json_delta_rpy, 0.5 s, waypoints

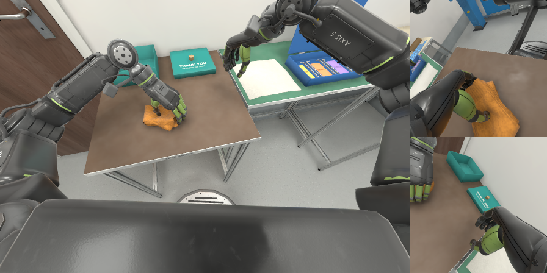R 524 -82 133, 0 1 -100, 74 68 1, 34, tips 15 22 124, 21 71 126, 4 72 125, -12 72 122, -28 74 109. L 405 145 19, 3 9 -100, 28 95 10, 66, tips 15 -4 124, 21 -87 126, 4 -85 125, -12 -86 122, -27 -86 109. Base. Camera 89 2 418, 51 2 -86, 3 -100 0

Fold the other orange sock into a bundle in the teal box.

{"right": {"position": {"x": 0.0, "y": -0.1, "z": 0.0}, "thumb": {"thumb_x": 0.1, "thumb_y": -0.2, "thumb_z": 0.0}, "index": {"index_x": 0.0, "index_y": 0.3, "index_z": 0.0}, "middle": {"middle_x": 0.0, "middle_y": 0.1, "middle_z": 0.0}, "ring": {"ring_x": 0.0, "ring_y": -0.5, "ring_z": 0.0}, "little": {"little_x": 0.0, "little_y": 0.2, "little_z": 0.0}}, "left": {"position": {"x": 2.1, "y": 7.5, "z": -2.3}, "rotation": {"roll": 1.1, "pitch": 0.0, "yaw": 0.0}, "grip": 0.51, "thumb": {"thumb_x": 0.4, "thumb_y": -10.4, "thumb_z": -0.1}, "index": {"index_x": -0.1, "index_y": 7.9, "index_z": 0.0}, "middle": {"middle_x": 0.0, "middle_y": 8.6, "middle_z": 0.1}, "ring": {"ring_x": 0.0, "ring_y": 9.2, "ring_z": 0.0}, "little": {"little_x": -0.1, "little_y": 7.9, "little_z": -0.1}}, "base": {"forward": 0.1, "left": 0.1, "turn_left": 0.0}}
